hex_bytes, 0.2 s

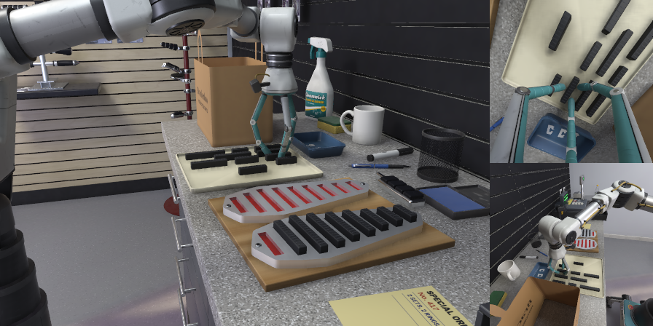R 76 302 941, 0 100 0, -29 0 96, 30, tips 0 -21 199, 18 11 200, -18 10 199. Base. Camera 323, 0 33 94, 100 1 0

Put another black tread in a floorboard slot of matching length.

800800800800800800E378008818007A27CA80185C7CD800800800800
